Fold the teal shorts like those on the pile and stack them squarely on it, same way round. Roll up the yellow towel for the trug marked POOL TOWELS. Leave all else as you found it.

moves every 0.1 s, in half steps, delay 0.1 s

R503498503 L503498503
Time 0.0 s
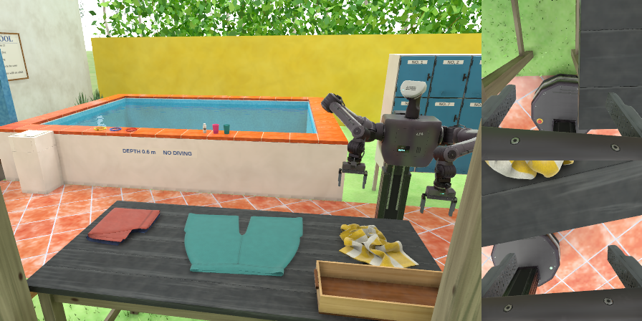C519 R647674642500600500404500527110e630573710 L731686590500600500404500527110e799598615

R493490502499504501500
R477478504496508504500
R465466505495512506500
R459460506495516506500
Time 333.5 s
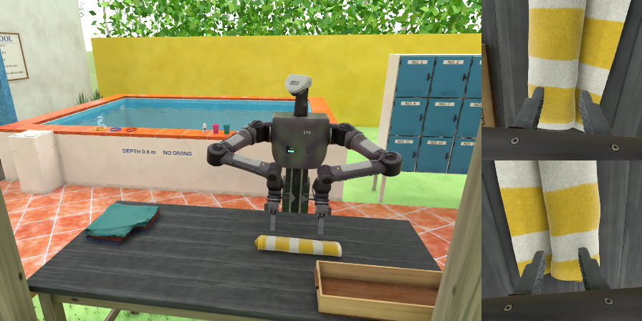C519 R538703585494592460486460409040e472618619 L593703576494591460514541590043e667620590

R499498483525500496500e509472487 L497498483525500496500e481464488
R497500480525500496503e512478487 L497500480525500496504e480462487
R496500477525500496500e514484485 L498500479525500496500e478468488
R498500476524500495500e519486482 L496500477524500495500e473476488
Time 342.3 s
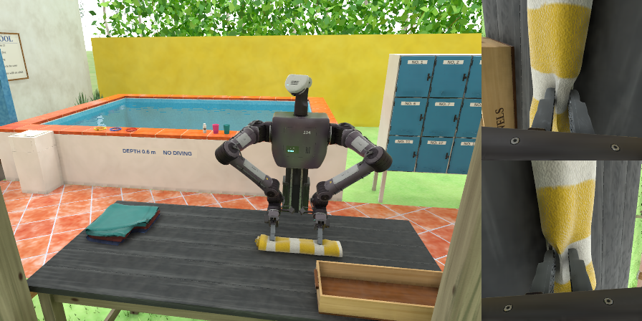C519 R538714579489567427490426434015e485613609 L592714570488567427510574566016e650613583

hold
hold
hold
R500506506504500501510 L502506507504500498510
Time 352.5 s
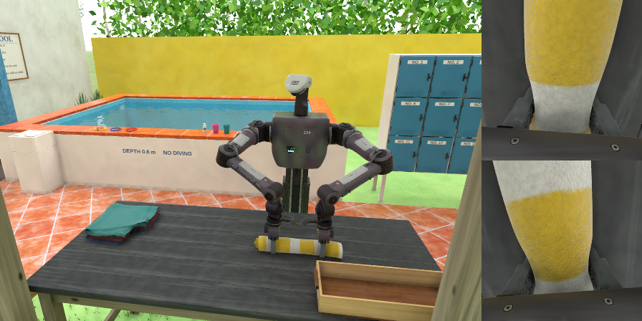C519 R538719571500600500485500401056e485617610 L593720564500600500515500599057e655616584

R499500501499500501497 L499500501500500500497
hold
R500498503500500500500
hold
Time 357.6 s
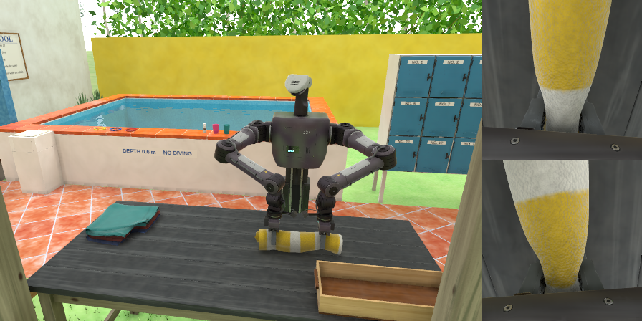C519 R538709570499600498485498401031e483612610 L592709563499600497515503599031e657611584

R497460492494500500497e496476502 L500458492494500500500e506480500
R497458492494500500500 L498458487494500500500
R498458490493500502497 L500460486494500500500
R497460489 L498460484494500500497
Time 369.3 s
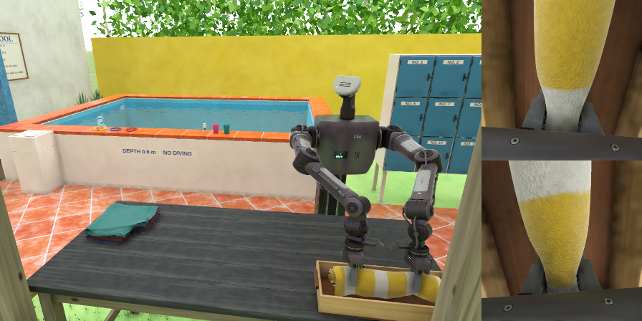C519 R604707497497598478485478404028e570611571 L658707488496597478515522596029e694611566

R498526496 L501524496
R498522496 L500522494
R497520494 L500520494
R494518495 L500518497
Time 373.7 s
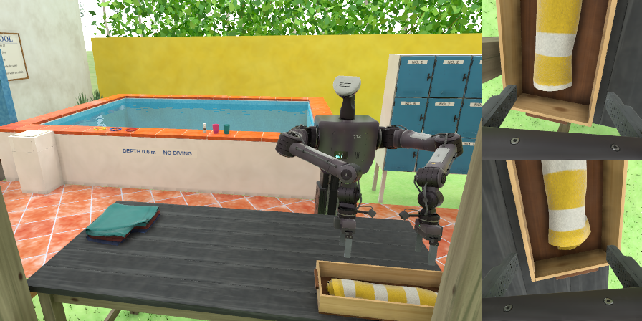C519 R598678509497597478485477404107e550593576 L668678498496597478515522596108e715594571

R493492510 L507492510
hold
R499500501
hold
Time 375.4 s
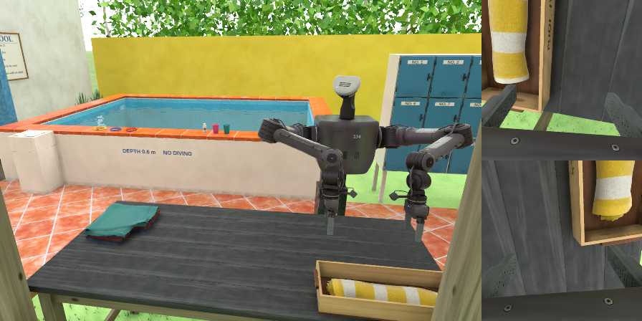C519 R590673540497598482485482403110e533582589 L669673528497598483515518597108e730586580

R484492570506500500500e471494528 L498492567506500500500e515494514
R485492563e481480526 L498492561e510488512
R488494554503500500500e484482523 L500494552503500500500e505478513
R492494544503500500500e485494519 L501494542503500500500e503484508
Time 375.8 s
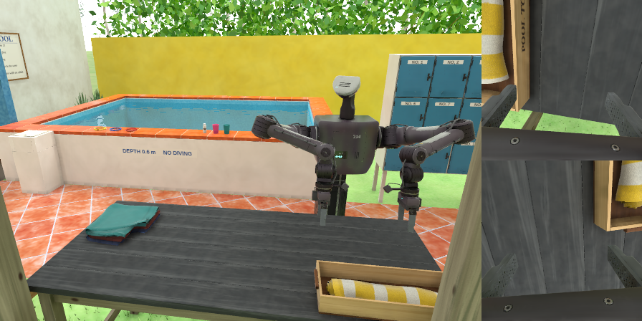C519 R586671554498599485485485402110e526580596 L669671541497599485515515598108e734583584

R495498526503500500500e493500507 L501496525
R499498507
hold
hold
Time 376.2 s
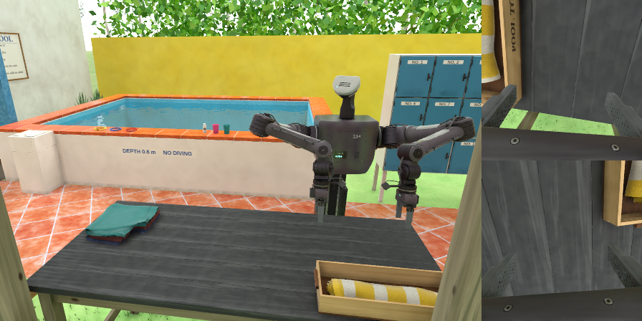C519 R585671559498599486485486402110e524579599 L669671546497599486515514598108e735581586

hold
L499498504
hold
R500498503
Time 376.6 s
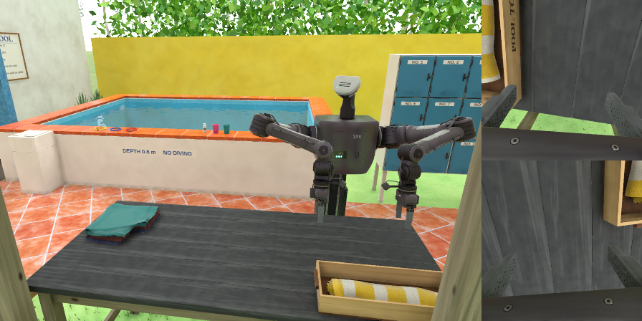C519 R585671559498599486485486402110e524579599 L669671546497599486515514598108e735581586

R500498503
hold
hold
hold
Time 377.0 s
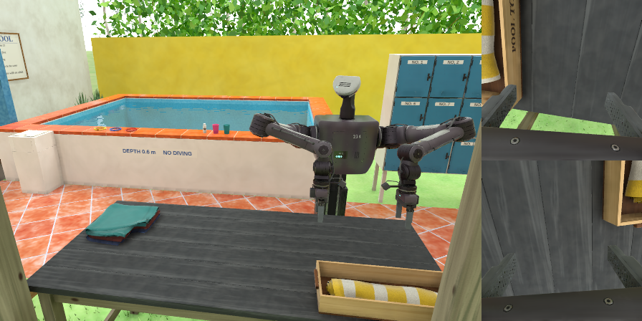C519 R585671559498599486485486402110e524578599 L669671546497599486515514598108e735581586

hold
hold
hold
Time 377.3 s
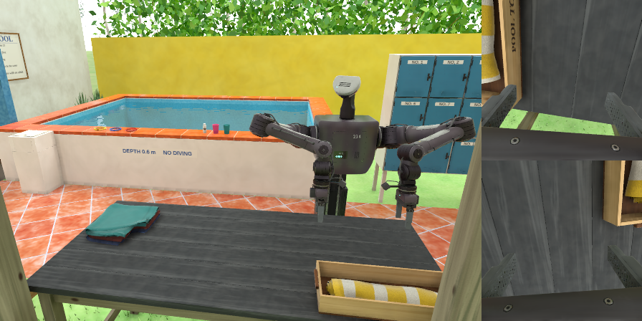C519 R585671559498599486485486402110e524578599 L669671546497599486515514598108e735581586

hold
hold
hold
hold
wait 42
done
